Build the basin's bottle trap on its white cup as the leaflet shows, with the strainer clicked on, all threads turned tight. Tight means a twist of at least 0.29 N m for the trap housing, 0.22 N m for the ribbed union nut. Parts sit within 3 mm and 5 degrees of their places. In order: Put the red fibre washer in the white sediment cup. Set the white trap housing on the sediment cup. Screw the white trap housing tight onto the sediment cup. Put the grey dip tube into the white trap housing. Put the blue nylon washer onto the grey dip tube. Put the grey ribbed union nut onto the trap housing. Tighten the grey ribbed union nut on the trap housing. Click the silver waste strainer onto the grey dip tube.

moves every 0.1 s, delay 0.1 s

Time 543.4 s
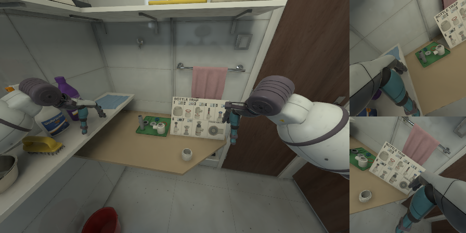C534 R560585355500600501514499599119t521486652i530630654m506630655e641582268 L387594379500600500486500401119t521513652i530370654m506370654e333577258

hold
B500499501
B502496502
B504492503
B506488505
B507484508
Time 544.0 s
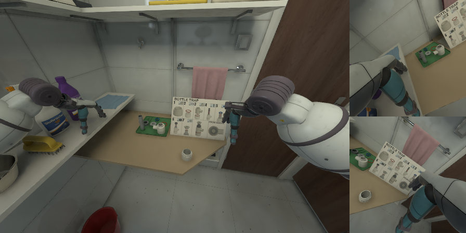C534 R560585355500600501514499599119t521486652i530630654m506630655e642582268 L387594379500600500486500401119t521513652i530370654m506370654e334577259

B509481510
B510478511
B512474512
B513471513
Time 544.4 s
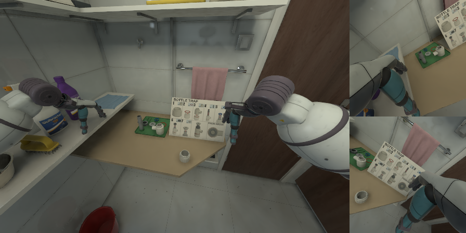C534 R560585355500600501514499599119t521486652i530630654m506630655e641582268 L387594379500600500486500401119t521513652i530370654m506370654e333577259

B515469515
B516467516
B517465517
B517463518
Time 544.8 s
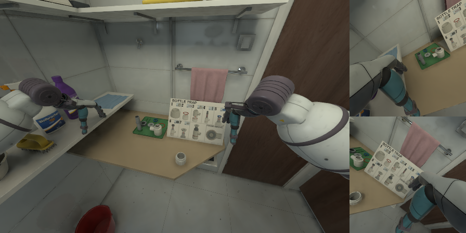C534 R560585355500600501514499599119t521486652i530630654m506630655e643582269 L387594379500600500486500401119t521513652i530370654m506370654e335577258

B518462518
B518462518
B518462518
B518461519
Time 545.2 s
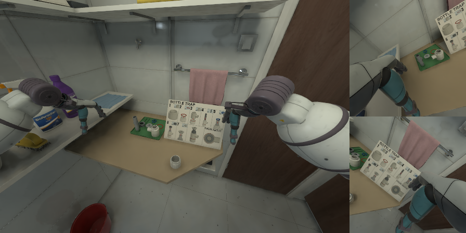C534 R560585355500600501514499599119t521486652i530630654m506630655e643582270 L387593379500600500486500401119t521513652i530370654m506370654e335577258

B518462519
B518463518
B517464517
B516466516
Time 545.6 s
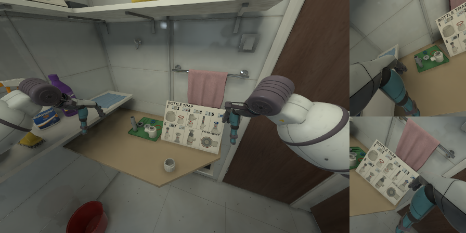C534 R560585355500600501514499599119t521486652i530630654m506630655e641582268 L387593379500600500486500401119t521513652i530370654m506370654e333577259

B515468515
B514470514
B512473513
B511476512
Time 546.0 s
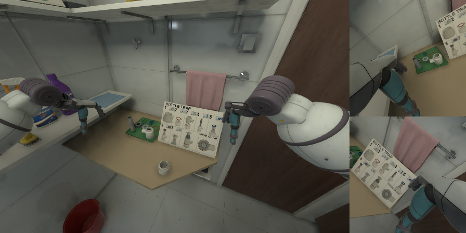C534 R560585355500600501514499599119t521486652i530630654m506630655e641582268 L387594379500600500486500401119t521513652i530370654m506370654e333577258

B510480510
B508483508
B506487506
B504490505
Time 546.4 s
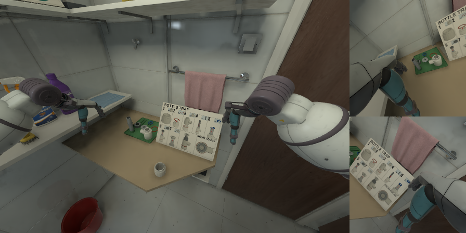C534 R560585354500600501514499599119t521486652i530630654m506630655e641582268 L387594379500600500486500401119t521513652i530370654m506370654e333577258

B503494503
hold
hold
hold
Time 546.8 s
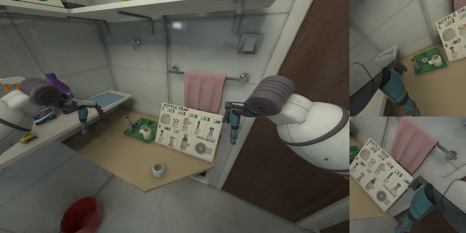C534 R560585355500600501514499599119t521486652i530630654m506630655e641582268 L387593379500600500486500401119t521513652i530370654m506370654e333577259

hold
hold
hold
hold
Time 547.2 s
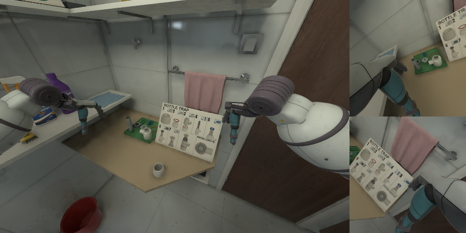C534 R560585355500600501514499599119t521486652i530630654m506630655e641582268 L387594379500600500486500401119t521513652i530370654m506370654e333577259

hold
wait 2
Li501500500m501500500
Li503500500m502500500
Li503500500m503500500
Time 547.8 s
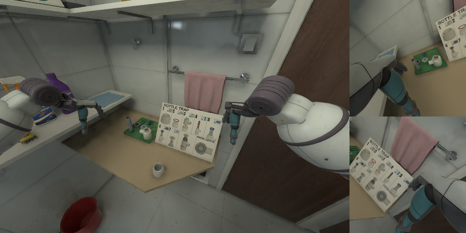C534 R560585355500600501514499599119t521486652i530630654m506630655e641582268 L387594379500600500486500401119t521514652i531371654m506370654e333577259

hold
hold
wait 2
R491509498501500505500t500501500i500499500m500499500 L509507509500503500500i501503501m500501500
R482519497501500511500t500504501i500496501m500496500 L519516519500507500500t500496501i501507501m500504500
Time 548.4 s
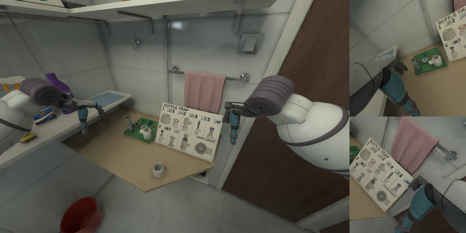C534 R560586355499600501515499599119t521486652i530630654m506630655e641583267 L387594380500600500485500401119t521514652i533371654m509370654e334578260

R475528496501500515500t500507501i500493501m500493500 L527523528500510500500t500493501i500510501m500507500
R471531496502500517500t500509501i500491501m500490500 L530524533500512500500t500490501i500510500m500510500
R469534494503500519500t500510500i500490500m500489500 L531525536500513500500t500490500i500509499m500511500
R468534494503500519500t500510500i500491500m500489500e494536472 L530524537501513500500t500490500i500510500m500511500
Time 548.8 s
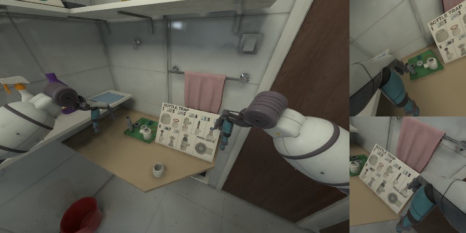C534 R549596353481598503514500599107t522494653i530621655m506623654e640592262 L398602390500600499472499404106t522506653i533382655m509377654e341586270

R468534494503499519500t500503500i500499500m500499500e491537471 L530524537501512500500t500490500i500510500m500510500
R467534494503499519500t500515501i500492501m500495500 L530524537501512500500t500490500i500510500m500510500
R467534494503500520500t500503500i500498500m500497500 L531524537501512500500t500489500i500510500m500511500
R467535494502500520500t500501500m500495500 L531523537501512500500t500489500i500505500m500511500
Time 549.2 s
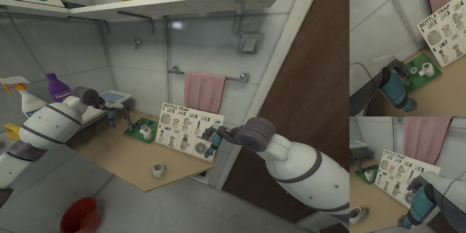C534 R535610351456589506513500599089t522504654i530614655m506615655e636606251 L411613406500600499454499411080t522493653i534395655m509391654e355595286

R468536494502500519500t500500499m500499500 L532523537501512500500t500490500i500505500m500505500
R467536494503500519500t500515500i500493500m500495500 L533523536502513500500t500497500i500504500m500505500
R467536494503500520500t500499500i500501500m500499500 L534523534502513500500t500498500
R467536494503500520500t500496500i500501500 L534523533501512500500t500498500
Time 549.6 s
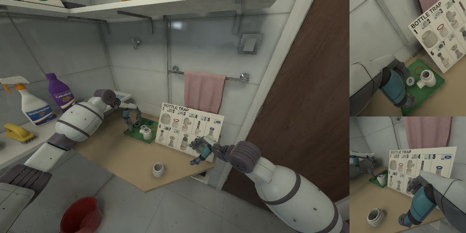C534 R518625349430571508512500599073t521515654i530608655m506609655e627624235 L427624423500600499436499423059t522482653i534403655m509402655e376599305

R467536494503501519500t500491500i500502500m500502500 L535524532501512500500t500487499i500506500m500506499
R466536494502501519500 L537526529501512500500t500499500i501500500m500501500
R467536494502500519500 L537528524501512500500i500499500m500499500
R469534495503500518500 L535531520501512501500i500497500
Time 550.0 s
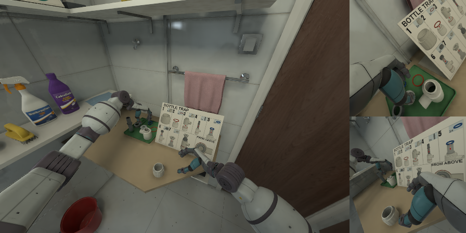C534 R504638347415552510512501599083t521506654i530611655m506610655e618634227 L441633435500600499424500435048t522475653i534407655m509406654e390598315

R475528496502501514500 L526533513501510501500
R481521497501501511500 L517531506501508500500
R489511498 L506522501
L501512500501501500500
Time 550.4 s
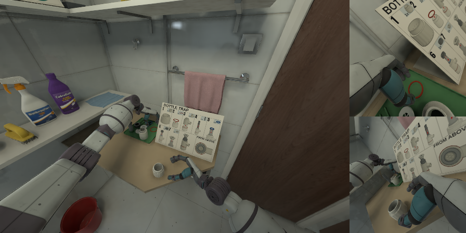C534 R492649345406532512512500599084t521506654i530611655m506610655e610641221 L454648440500600499414500448056t521480653i534404655m509404654e405598322

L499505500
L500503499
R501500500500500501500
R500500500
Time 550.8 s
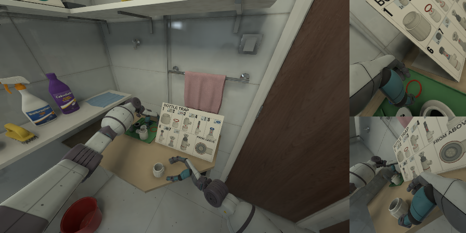C534 R492650345406531512513500599084t521506654i530611655m506610655e610641222 L454650440500600500414500448056t521480653i534404655m509404654e405599321

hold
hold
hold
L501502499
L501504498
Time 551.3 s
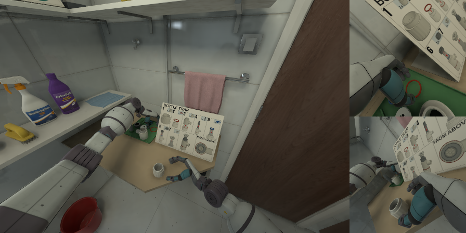C534 R492650345406531512513500599084t521506654i530611655m506610655e610641222 L454651440500600500414500448056t521480653i534404655m509404654e405599321

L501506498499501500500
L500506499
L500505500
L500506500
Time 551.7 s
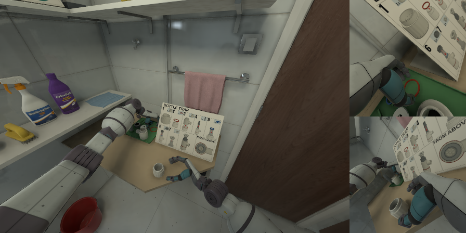C534 R492650345406531512513500599084t521506654i530611655m506610655e610641221 L454653440500600499414500449056t521480653i534404655m509404654e406600321

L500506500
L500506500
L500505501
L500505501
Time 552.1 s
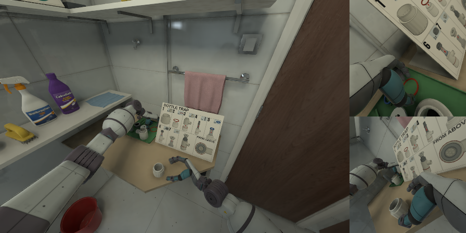C534 R492650345406531512513500599084t521506654i530611655m506610655e610641222 L454656440500600499414500449056t521480653i534404655m509404654e407600321

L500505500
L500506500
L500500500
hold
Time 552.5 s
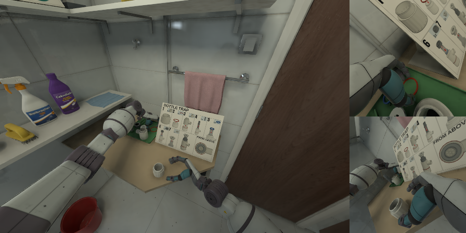C534 R492650345406531512513500599084t521506654i530611655m506610655e610641222 L454657440500600499414500449056t521480653i534404655m509404654e407601321

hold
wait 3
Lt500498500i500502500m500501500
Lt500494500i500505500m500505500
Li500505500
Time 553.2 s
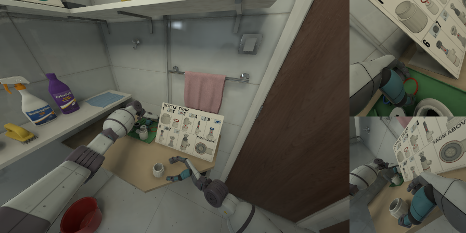C534 R492650345406531512513500599084t521506654i530611655m506610655e610641222 L454657440500600499414500449052t522478653i534406655m509405654e407601321

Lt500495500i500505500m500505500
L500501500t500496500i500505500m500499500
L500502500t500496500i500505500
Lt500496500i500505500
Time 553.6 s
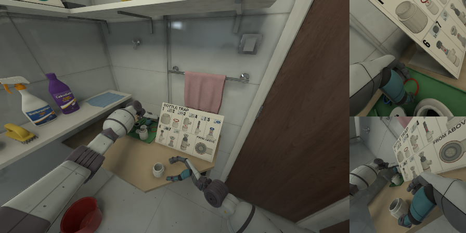C534 R492649345406531512513500599084t521506654i530611655m506610655e610641222 L454657440500600499414500449044t521474653i534412655m509407655e407601321

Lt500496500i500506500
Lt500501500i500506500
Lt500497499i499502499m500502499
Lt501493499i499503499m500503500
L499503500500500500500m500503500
